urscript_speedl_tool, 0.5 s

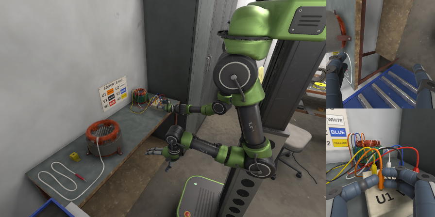R -29 711 1223, -64 2 76, 76 -10 64, 4, tips 0 -11 127, 12 10 129, -12 11 129. L -28 708 580, -59 77 25, 71 64 -29, 126, tips 0 75 145, 12 -74 147, -12 -74 147. Base. Camera 1578, 0 53 85, 100 0 0

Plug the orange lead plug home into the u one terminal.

speedl(in_tool([-0.019, -0.002, -0.002, 0.00, 0.01, 0.00]), a=5) # right
rq_move(255) # right
set_thumb([0.000, 0.002, -0.001]) # right
set_index([0.000, 0.000, 0.000]) # right
set_middle([0.000, 0.000, 0.000]) # right
speedl(in_tool([-0.001, 0.001, -0.001, 0.00, 0.00, 0.00]), a=5) # left
rq_move(0) # left
set_thumb([0.000, 0.000, 0.000]) # left
set_index([0.000, 0.000, 0.000]) # left
set_middle([0.000, 0.000, 0.000]) # left
set_base([0.000, 0.000, 0.000])
